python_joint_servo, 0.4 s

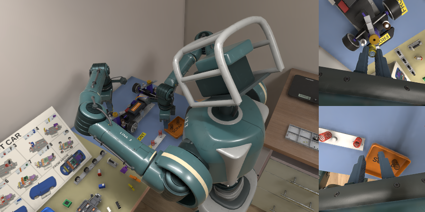R joints 103 35 -116 125 -91 69 57, 337 -115 65, 0 -1 -100, 51 -86 1, 28. L joints 108 7 -113 63 116 -81 93, 551 30 176, 0 -1 -100, -68 74 0, 15. Torso joints 433. Base. Camera -125 494 938, 45 -55 -70, -80 -60 -4
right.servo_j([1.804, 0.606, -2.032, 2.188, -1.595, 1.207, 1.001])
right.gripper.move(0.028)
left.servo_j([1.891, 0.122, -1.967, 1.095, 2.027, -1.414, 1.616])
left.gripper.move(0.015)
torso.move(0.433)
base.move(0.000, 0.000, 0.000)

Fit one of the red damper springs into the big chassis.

right.servo_j([1.775, 0.493, -2.004, 2.108, -1.581, 1.198, 0.896])
left.servo_j([1.789, 0.042, -1.970, 0.899, 1.985, -1.407, 1.473])
left.gripper.move(0.000)
torso.move(0.432)
